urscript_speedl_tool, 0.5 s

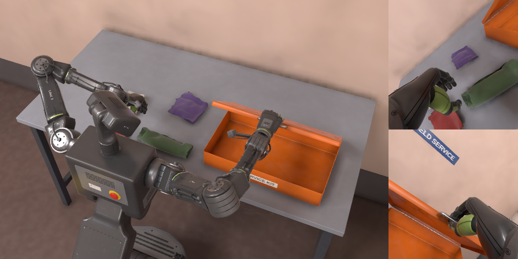R 256 1247 1165, 26 77 58, 33 -64 70, 0, tips 15 43 123, 20 52 125, 5 49 124, -13 52 121, -28 57 109. L -271 1401 1365, 6 100 -3, -51 0 -86, 36, tips 15 -22 124, 21 -73 126, 4 -72 125, -13 -73 121, -27 -75 109. Base. Camera 1562, -2 74 67, 100 2 0

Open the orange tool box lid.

speedl(in_tool([-0.002, 0.128, 0.002, -0.09, 0.00, 0.00]), a=5) # right
rq_move(255) # right
set_thumb([0.000, 0.000, 0.000]) # right
set_index([0.000, 0.000, 0.000]) # right
set_middle([0.000, 0.000, 0.000]) # right
set_ring([0.000, 0.000, 0.000]) # right
set_little([0.002, -0.001, -0.002]) # right
speedl(in_tool([0.000, 0.000, 0.000, 0.00, 0.00, 0.00]), a=5) # left
rq_move(160) # left
set_thumb([0.000, 0.000, 0.000]) # left
set_index([0.000, 0.000, 0.000]) # left
set_middle([0.000, 0.000, 0.000]) # left
set_ring([0.000, 0.000, 0.000]) # left
set_little([0.000, 0.000, 0.000]) # left
set_base([0.000, 0.000, 0.000])
